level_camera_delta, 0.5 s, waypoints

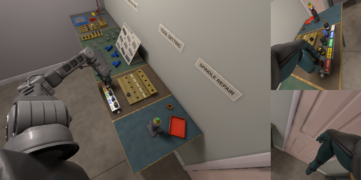R 345 298 -346, 0 100 0, 89 0 45, 96, tips 15 -12 123, 21 106 124, 4 106 125, -13 107 122. L -220 715 560, -1 100 0, -89 -1 45, 27, tips 15 -25 124, 24 -68 126, 6 -68 125, -10 -43 57. Base. Head 63 56. Camera 782, 0 83 56, 100 0 0

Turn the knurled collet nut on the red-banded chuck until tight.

R500500500500500500500 L499500500501373500501t500500500i500499500m500500500r500502509
